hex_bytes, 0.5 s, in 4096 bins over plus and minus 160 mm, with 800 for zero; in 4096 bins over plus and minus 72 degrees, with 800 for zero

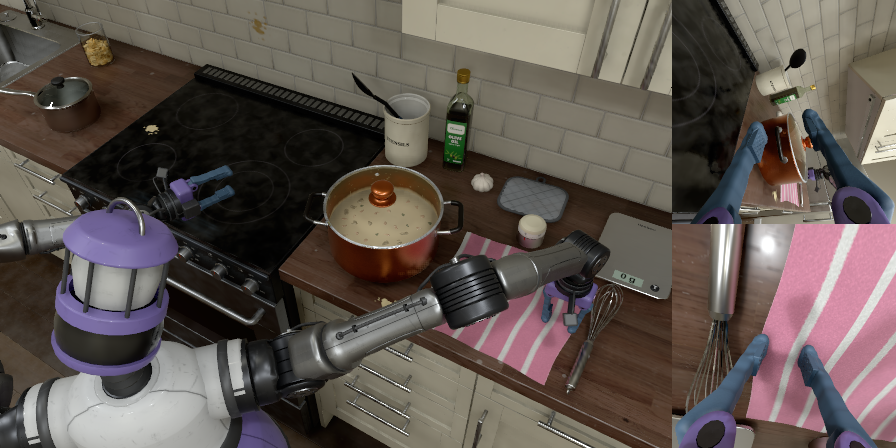R 396 1044 704, 1 100 0, -84 0 54, 38. L -314 869 993, 81 8 59, 12 -99 -2, 46. Camera 1056, -5 72 70, 100 7 0

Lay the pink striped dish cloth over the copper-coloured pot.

80783E7FA8027FC802D188008008008008008008AB
